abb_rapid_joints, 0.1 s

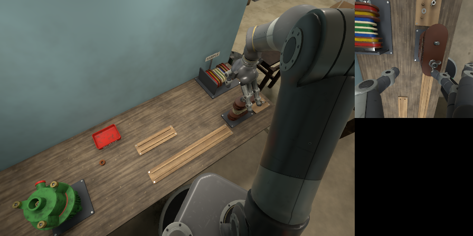R joints -26 31 -8 96 -12 62 118, 595 194 206, 0 0 -100, -48 -88 1, 80, tips 0 -49 176, 30 122 159, 0 54 178, -30 125 157. Torso joints 794. Base. Head 29 60. Camera -2 189 846, 44 24 -87, 49 -87 0
MoveAbsJ [-25.9,31.4,-7.7,96.2,-11.9,62.0,118.2], vmax, fine, tool0;
g_MoveTo 80.0;
Set_thumb [0.0,-49.2,176.1];
Set_index [30.3,122.3,159.2];
Set_middle [0.0,54.1,178.4];
Set_ring [-30.3,124.6,156.8];
Set_torso [793.7];
Set_base [0.0,0.0,0.0];
Set_head [29.0,60.1];

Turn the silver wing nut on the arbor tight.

MoveAbsJ [-24.9,33.7,-7.7,92.5,-12.0,63.8,116.7], vmax, fine, tool0;
g_MoveTo 72.2;
Set_thumb [0.0,-48.8,175.7];
Set_index [30.3,125.8,155.7];
Set_middle [0.0,45.5,177.4];
Set_ring [-30.3,124.7,156.7];
Set_base [0.1,0.0,0.0];
